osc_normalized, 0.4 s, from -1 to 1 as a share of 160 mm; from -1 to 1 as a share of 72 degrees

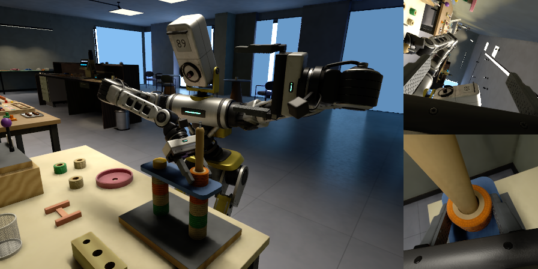R 417 212 224, 25 73 -64, 95 -32 0, 54. L 480 343 499, -1 -100 2, 14 2 99, 110. Base. Camera 972 534 533, -83 -47 -28, -50 87 2

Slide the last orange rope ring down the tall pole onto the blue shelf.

[-0.001, -0.001, -0.009, 0.000, 0.000, 0.000, -0.31, 0.000, 0.000, 0.000, 0.000, 0.000, 0.000, -1.00, 0.000, 0.000, 0.000]
